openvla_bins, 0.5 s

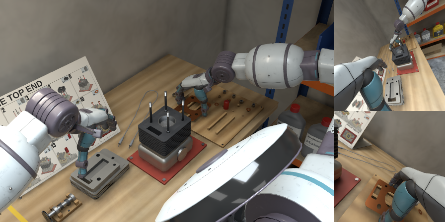R 97 -20 1475, 0 76 66, -76 -43 49, 95, tips 21 -2 153, 30 113 154, 6 114 155. L -186 104 1026, 1 76 65, -28 62 -73, 119, tips 21 31 142, 30 -147 143, 6 -148 143. Base. Camera 1786, -1 -76 -65

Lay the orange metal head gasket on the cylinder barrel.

127 109 109 128 128 128 171 128 128 128 128 128 128 128 128 128 128 128 128 128 128 128 255 128 128 128 128 128 128 128 128 128 128 128 128
